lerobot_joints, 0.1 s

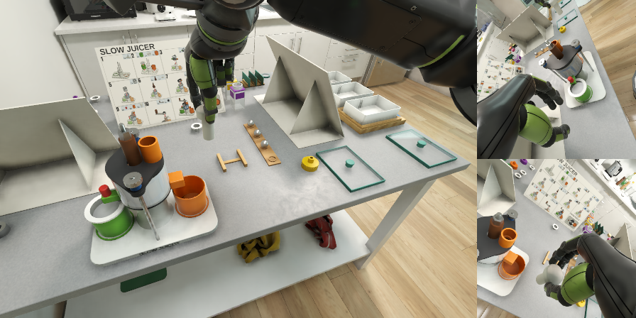R joints 113 14 -76 94 82 -89 62, 450 56 1143, -1 2 -100, 94 35 -1, 27, tips 15 25 124, 24 67 125, 6 68 125, -10 43 56, -22 41 51. L joints 106 87 -66 91 120 -102 -38, 343 445 1127, 0 0 -100, -57 82 0, 33, tips 15 -23 125, 24 -71 125, 7 -71 125, -10 -40 66, -21 -40 59. Torso joints 361. Base. Head 0 41. Camera 106 3 1337, 75 0 -66, 0 -100 0
{"right_j1.pos": 113.1, "right_j2.pos": 14.1, "right_j3.pos": -75.6, "right_j4.pos": 94.4, "right_j5.pos": 82.1, "right_j6.pos": -89.4, "right_j7.pos": 62.2, "right_grip.pos": 28, "right_thumb_x.pos": 14.8, "right_thumb_y.pos": 25.4, "right_thumb_z.pos": 124.0, "right_index_x.pos": 24.1, "right_index_y.pos": 66.8, "right_index_z.pos": 125.0, "right_middle_x.pos": 6.3, "right_middle_y.pos": 68.3, "right_middle_z.pos": 125.1, "right_ring_x.pos": -10.4, "right_ring_y.pos": 42.9, "right_ring_z.pos": 55.5, "right_little_x.pos": -21.9, "right_little_y.pos": 41.5, "right_little_z.pos": 50.7, "left_j1.pos": 105.9, "left_j2.pos": 87.5, "left_j3.pos": -65.9, "left_j4.pos": 91.4, "left_j5.pos": 120.4, "left_j6.pos": -102.4, "left_j7.pos": -37.5, "left_grip.pos": 34, "left_thumb_x.pos": 15.4, "left_thumb_y.pos": -23.0, "left_thumb_z.pos": 124.6, "left_index_x.pos": 23.8, "left_index_y.pos": -71.0, "left_index_z.pos": 125.4, "left_middle_x.pos": 6.7, "left_middle_y.pos": -70.7, "left_middle_z.pos": 125.4, "left_ring_x.pos": -9.6, "left_ring_y.pos": -40.4, "left_ring_z.pos": 65.8, "left_little_x.pos": -21.1, "left_little_y.pos": -39.6, "left_little_z.pos": 59.2, "t1.pos": 360.6, "forward.pos": 0.0, "left.pos": 0.0, "turn_left.pos": 0.0, "pan.pos": 0.0, "tilt.pos": 41.3}

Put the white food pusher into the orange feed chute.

{"right_j1.pos": 113.1, "right_j2.pos": 5.5, "right_j3.pos": -77.5, "right_j4.pos": 86.2, "right_j5.pos": 79.8, "right_j6.pos": -87.3, "right_j7.pos": 62.7, "right_grip.pos": 13, "right_thumb_x.pos": 16.9, "right_thumb_y.pos": 43.7, "right_thumb_z.pos": 118.9, "right_index_x.pos": 22.7, "right_index_y.pos": 57.3, "right_index_z.pos": 122.3, "right_middle_x.pos": 6.0, "right_middle_y.pos": 58.7, "right_middle_z.pos": 122.0, "right_ring_x.pos": -10.7, "right_ring_y.pos": 43.2, "right_ring_z.pos": 55.2, "right_little_x.pos": -21.2, "right_little_y.pos": 40.6, "right_little_z.pos": 51.3, "left_j1.pos": 106.0, "left_j2.pos": 87.6, "left_j3.pos": -65.9, "left_j4.pos": 91.9, "left_j5.pos": 120.3, "left_j6.pos": -102.4, "left_j7.pos": -37.3, "left_grip.pos": 35, "left_thumb_x.pos": 15.3, "left_thumb_y.pos": -23.1, "left_thumb_z.pos": 124.6, "left_index_x.pos": 23.8, "left_index_y.pos": -71.6, "left_index_z.pos": 125.6, "left_middle_x.pos": 6.7, "left_middle_y.pos": -70.7, "left_middle_z.pos": 125.4, "left_ring_x.pos": -9.6, "left_ring_y.pos": -40.4, "left_ring_z.pos": 65.8, "left_little_x.pos": -20.9, "left_little_y.pos": -39.6, "left_little_z.pos": 59.4, "t1.pos": 360.9, "forward.pos": 0.0, "left.pos": 0.0, "turn_left.pos": 0.0, "pan.pos": -0.1, "tilt.pos": 41.4}
